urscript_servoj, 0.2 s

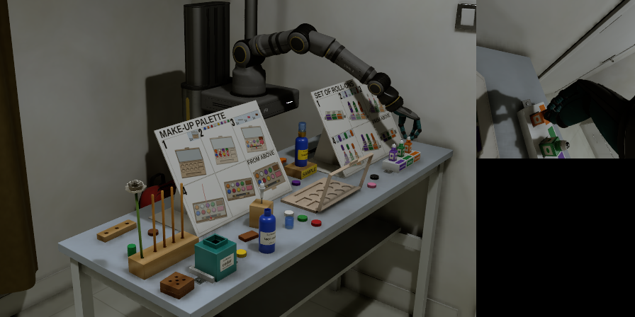R joints 5 65 20 59 2 21 -33, 683 120 87, 6 1 -100, 87 49 5, 5, tips 13 29 104, 18 44 105, 3 50 105. Torso joints 561. Base. Camera 1522 -1814 739, -60 72 -34, 77 64 0
servoj([0.0788, 1.1391, 0.3463, 1.0278, 0.0303, 0.3682, -0.5733])
rq_move(238)
set_thumb([0.013, 0.029, 0.104])
set_index([0.018, 0.044, 0.105])
set_middle([0.003, 0.050, 0.105])
set_torso([0.561])
set_base([0.000, 0.000, 0.0000])

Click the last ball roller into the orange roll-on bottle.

servoj([0.0785, 1.1415, 0.3465, 1.0254, 0.0304, 0.3691, -0.5733])
rq_move(217)
set_thumb([0.013, 0.025, 0.104])
set_index([0.018, 0.051, 0.105])
set_middle([0.003, 0.055, 0.105])
set_base([0.000, 0.000, -0.0001])
